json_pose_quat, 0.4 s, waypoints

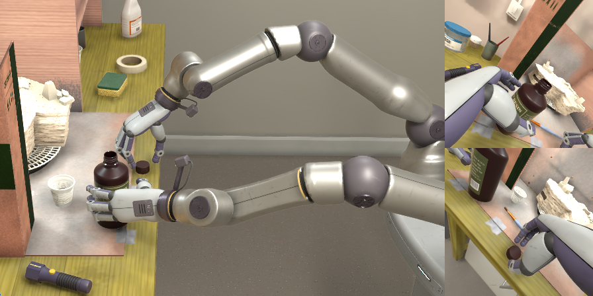R 714 -315 30, 0 0 -100, 100 10 0, 42, tips 17 21 137, 25 80 138, 6 81 138, -14 81 134. L 801 -105 101, 19 -92 -34, -98 -21 2, 93, tips 17 3 137, 28 -106 138, 5 -107 138, -17 -108 134. Camera 921 1193 1021, -22 -82 -53, -97 23 4
{"right": {"position": [0.714, -0.315, 0.030], "rotation": [0.000, -0.672, -0.741, 0.002], "gripper": 0.042, "thumb": [0.017, 0.021, 0.137], "index": [0.025, 0.080, 0.138], "middle": [0.006, 0.081, 0.138], "ring": [-0.014, 0.081, 0.134]}, "left": {"position": [0.801, -0.105, 0.101], "rotation": [0.366, 0.639, -0.511, 0.443], "gripper": 0.093, "thumb": [0.017, 0.003, 0.137], "index": [0.028, -0.106, 0.138], "middle": [0.005, -0.107, 0.138], "ring": [-0.017, -0.108, 0.134]}}

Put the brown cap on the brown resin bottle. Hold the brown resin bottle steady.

{"right": {"position": [0.714, -0.314, 0.016], "rotation": [0.000, -0.668, -0.744, 0.002], "gripper": 0.027, "thumb": [0.017, 0.029, 0.137], "index": [0.024, 0.070, 0.138], "middle": [0.005, 0.072, 0.138], "ring": [-0.013, 0.071, 0.134]}, "left": {"position": [0.805, -0.130, 0.101], "gripper": 0.079, "thumb": [0.017, -0.003, 0.137], "index": [0.026, -0.097, 0.138], "middle": [0.005, -0.099, 0.138], "ring": [-0.017, -0.100, 0.134]}}
